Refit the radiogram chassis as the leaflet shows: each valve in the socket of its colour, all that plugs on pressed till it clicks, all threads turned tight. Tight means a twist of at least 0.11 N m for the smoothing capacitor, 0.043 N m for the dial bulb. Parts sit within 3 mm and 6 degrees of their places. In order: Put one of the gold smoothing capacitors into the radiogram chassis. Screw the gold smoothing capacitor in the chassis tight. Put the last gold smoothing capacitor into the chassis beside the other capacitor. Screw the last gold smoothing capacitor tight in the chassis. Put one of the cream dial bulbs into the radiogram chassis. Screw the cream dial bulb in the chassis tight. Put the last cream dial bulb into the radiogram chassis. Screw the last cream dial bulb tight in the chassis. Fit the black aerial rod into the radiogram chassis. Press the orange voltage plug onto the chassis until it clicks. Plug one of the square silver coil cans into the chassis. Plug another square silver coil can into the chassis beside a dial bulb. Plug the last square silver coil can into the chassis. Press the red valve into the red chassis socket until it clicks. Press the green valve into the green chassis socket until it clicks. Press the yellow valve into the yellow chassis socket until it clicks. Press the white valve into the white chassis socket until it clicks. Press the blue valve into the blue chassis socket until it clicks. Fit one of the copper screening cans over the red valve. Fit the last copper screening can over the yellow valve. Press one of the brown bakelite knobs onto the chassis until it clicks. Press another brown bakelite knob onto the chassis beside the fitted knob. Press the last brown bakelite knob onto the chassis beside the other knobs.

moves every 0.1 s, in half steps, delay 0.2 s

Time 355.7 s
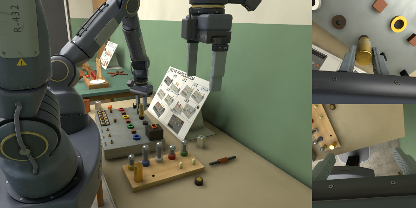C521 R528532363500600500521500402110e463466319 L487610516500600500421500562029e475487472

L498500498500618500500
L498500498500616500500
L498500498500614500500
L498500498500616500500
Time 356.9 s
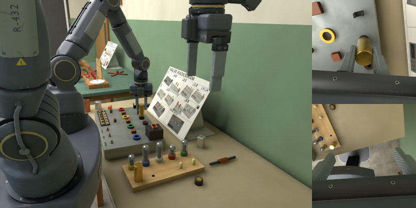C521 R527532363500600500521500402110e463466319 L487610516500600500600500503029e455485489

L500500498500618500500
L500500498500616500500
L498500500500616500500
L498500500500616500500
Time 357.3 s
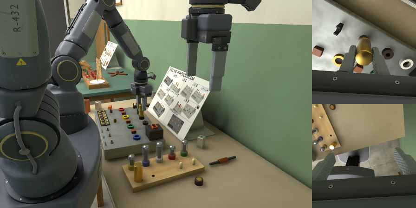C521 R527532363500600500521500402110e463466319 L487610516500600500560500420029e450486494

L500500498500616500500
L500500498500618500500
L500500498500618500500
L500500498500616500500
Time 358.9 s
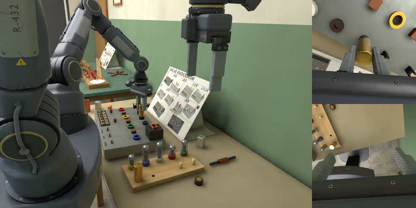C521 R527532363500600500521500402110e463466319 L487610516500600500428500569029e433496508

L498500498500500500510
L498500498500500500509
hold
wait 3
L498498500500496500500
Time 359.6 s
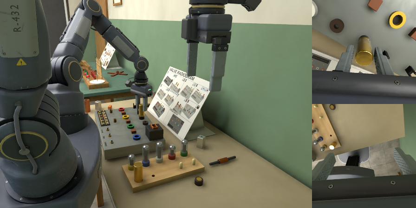C521 R528532363500600500521500402110e463466319 L487610516500600500428500569038e433496508

L498498500500484498500
L498498498500464498500
L500498496500428500500
L500498498500398500500
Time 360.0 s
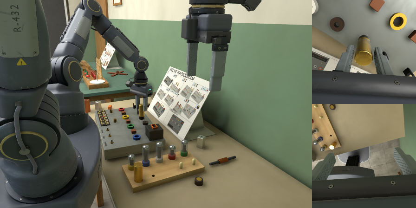C521 R527532363500600500521500402110e463466319 L487610517500600500425500566038e433496508

L498498500500382500500
L498498498500376500500e518486484
L498498498500376500500
L498498498500378500500
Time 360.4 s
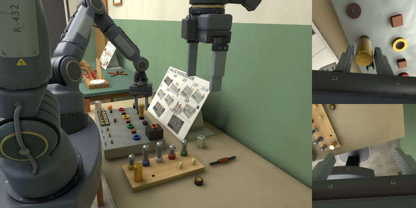C521 R528532363500600500521500402110e463466319 L487610517500600500400500494038e437493505

L498498498500376500500
L498498498500378500500
L498498500500376500500
L500498500500376500500
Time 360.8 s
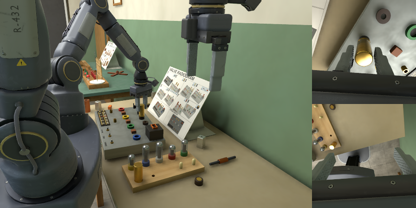C521 R527532363500600500521500402110e463467319 L487610516500600500442500419038e441490501

L498498498498378500500
L498498498498378500500
L498498498500378500500
L500498498500378500500
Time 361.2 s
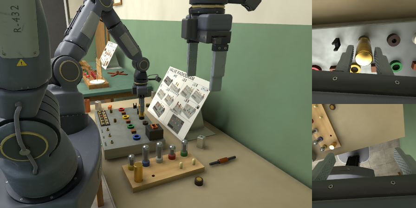C521 R528532363500600500521500402110e463467319 L487610516500600500527500404038e446487497

L498498498500380500500
L498498500500378500500e524496482
L498498498500376500500
L498498498500378500500
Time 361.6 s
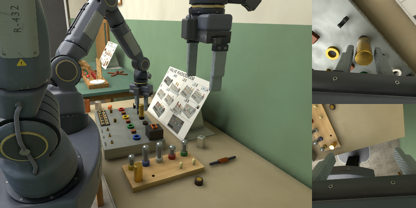C521 R528532363500600500521500402110e463467319 L487610516500600500587500451038e452486492

L498500498500378500500
L498500498500380500500
L500498500500380500500
L500498500500376500500
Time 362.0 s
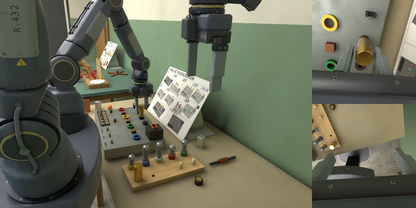C521 R528532363500600500521500402110e463467319 L487610516500600500588500547038e458485487

L498498498500376500500
L498498498500378500500
L498498498500376500500e532506474
L498500500500378500500
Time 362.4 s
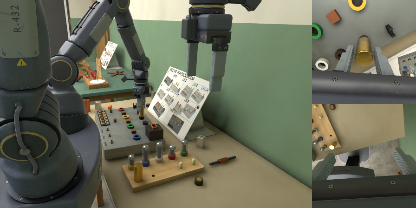C521 R528532363500600500521500402110e463467319 L487610516500600500518500598038e465485481

L498500500500380500500
L500498498500388500485
L500498498500426500500
hold
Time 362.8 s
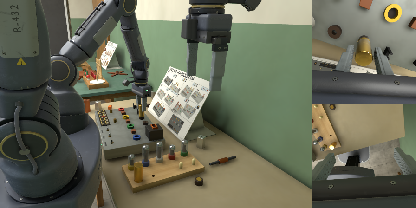C521 R527532363500600500521500402110e463466319 L487610516500600500435501576038e472487475

hold
L498498498
hold
L498498498500508500500
L498498498500548500500
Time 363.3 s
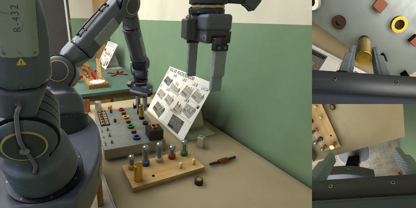C521 R527532363500600500521500402110e463466319 L487610516500600500420500560029e475488473

L498498498500590500500
L498498498500612500500
L498498498500616500500
L498498498500616500500e462492532
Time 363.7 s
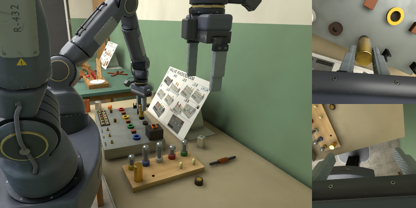C521 R528532363500600500521500402110e463466319 L487610516500600500444500583029e473487475

L498498498500616500500
L498498498500618498500
L498498498500616498500
L498498498500616500500
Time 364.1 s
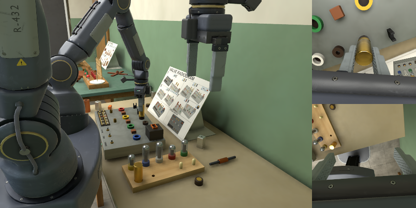C521 R527532363500600500521500402110e463467319 L487610516500600500526500597029e465485481

L498498498500616500500
L498498498500618500500
L498498498500618500500
L498498498500618500500
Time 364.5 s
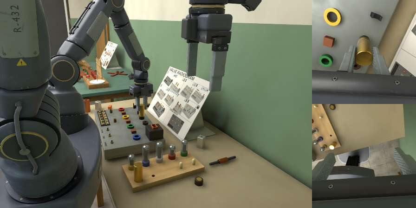C521 R527532363500600500521500402110e463467319 L487610516500600500589500545029e459485487

L498498498500618500500
L498498498500616500500
L498498498500616500500
L498498498500618500500
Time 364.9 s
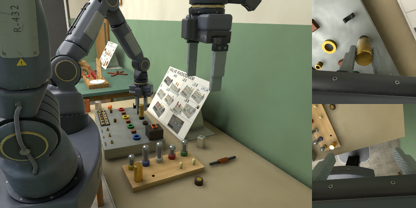C521 R527532363500600500521500402110e463467319 L487610516500600500592500461029e453485492

L498498498500618500500
L500498498500616500500e472512526
L500498498500618500500
L498498498500618500500
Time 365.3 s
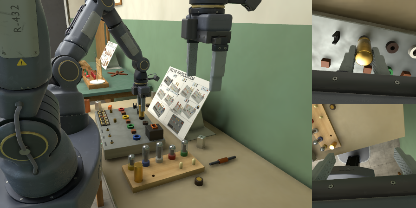C521 R527532363500600500521500402110e463467319 L487610516500600500542500409029e448487496

L498498498500616500500
L498498498500616500500
L498498498500616500500
L498498498500618500500
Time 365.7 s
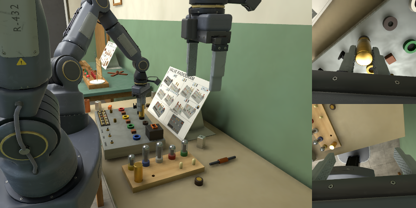C521 R528532363500600500521500402110e463466319 L487611516500600500449500414029e442489501

L498498498500620500500
L498498498500618500500
L498498498500616500500
L498498498500616500500
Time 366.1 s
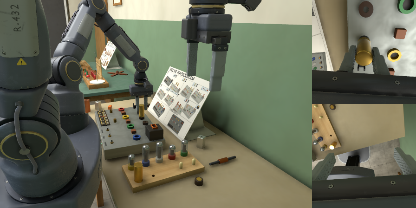C521 R527532363500600500521500402110e463466319 L487611516500600500402500482029e438492504

L498498498500610500500e476520518
L498498498500570500500
L498498498500526500500
hold
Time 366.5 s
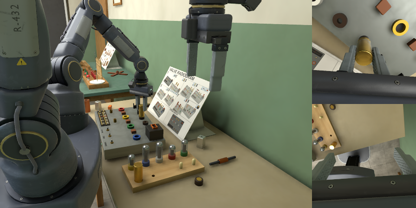C521 R528532363500600500521500402110e463466319 L487611516500600500420500560029e433496508

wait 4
L498496498
hold
hold
L498496496500500500510
L498496496500500500509
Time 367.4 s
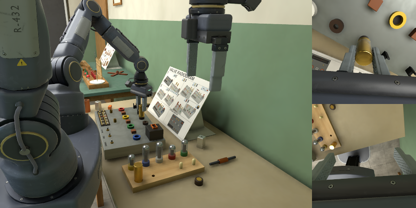C521 R528532363500600500521500402110e463467319 L487611516500600500428500569029e432496508

hold
hold
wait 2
L498500500500492500500
L498498500500476500500
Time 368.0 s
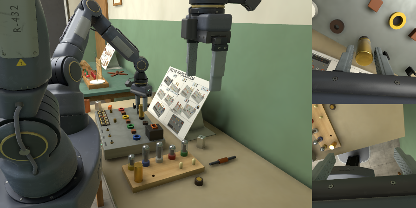C521 R527532363500600500521500402110e463467319 L487610516500600500428500569038e432496508

L498498498500446500500
L500498498500412500500
L500498498500386500500
L498498498502378500500
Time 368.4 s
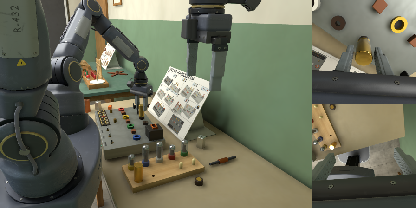C521 R527532363500600500521500402110e463467319 L487610516500600500416500554038e433495507

L498498498502376500500
L498498498500376500500
L500498500500376500500
L500498500500378500500
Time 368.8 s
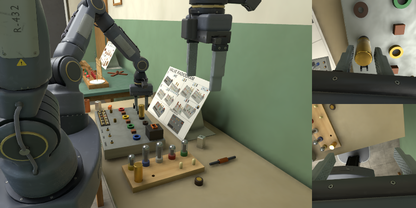C521 R527532363500600500521500402110e463467319 L487610516500600500404500473038e438492503

L500498498500376500500e520490484
L498498498500378500500
L498498498500376500500
L498498498500378500500
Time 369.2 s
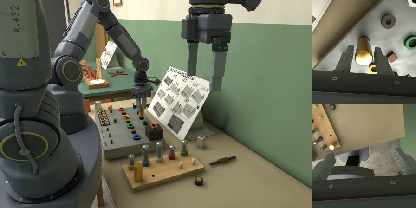C521 R528532363500600500521500402110e463467319 L487610516500600500461500408038e443489500

L498498498500376500500
L498498498500376500500
L498498498500376500500
L498500498500376500500
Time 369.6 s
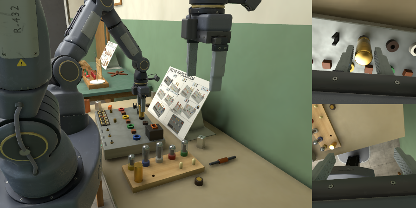C521 R527532363500600500521500402110e463467319 L487610516500600500548500412038e448487495

L498498498500378500500
L498498498500380500500
L498498498500378500500
L498498500500378500500
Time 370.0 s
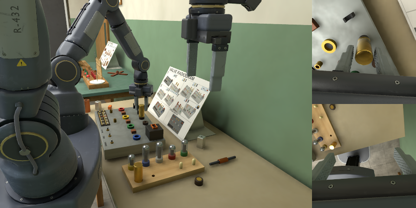C521 R528532363500600500521500402110e463467319 L487610516500600500599500483038e454485490

L500498500500380500500e526500480
L500498500500378500500
L498500498500378500500
L498500498500376500500
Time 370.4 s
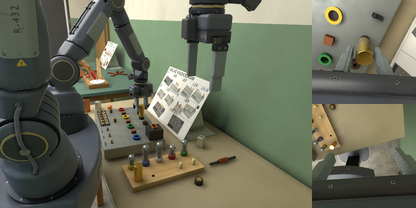C521 R528532363500600500521500402110e463467319 L487610516500600500575500566038e460485485

L498498498500378500500
L498498498502378500500
L498498498500376500500
L498500498500376500500
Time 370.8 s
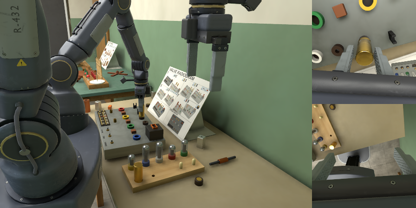C521 R528532363500600500521500402110e463467319 L487610516500600499496501600038e467485480

L498498500500406500485
L498498500500454500500
L498498500500486500500
hold
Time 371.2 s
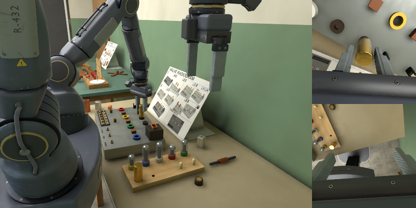C521 R528532363500600500521500402110e463467319 L487610516500600500424500565038e475488473

hold
hold
L498500498500526500500e488496512
L498500498500572500500
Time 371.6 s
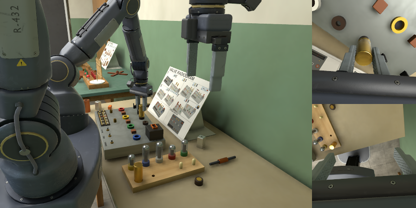C521 R527532363500600500521500402110e463467319 L487610516500600500420500560029e475488472

L498500498500604500500
L500500498500616500500
L500500498500616500500
L500500498500616500500
